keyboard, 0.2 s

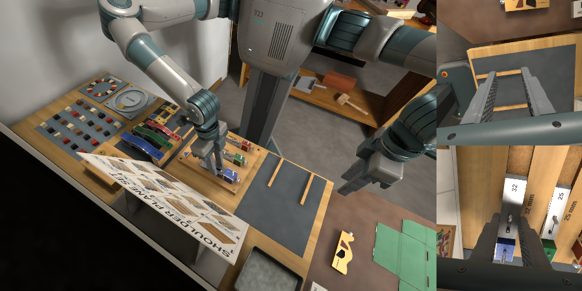R 15 599 334, 17 98 -12, 53 2 85, 31. L 363 480 224, 0 100 0, -53 0 -85, 40. Base. Camera 649, 3 81 58, 100 -3 0

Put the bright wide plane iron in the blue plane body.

R> f3 x29
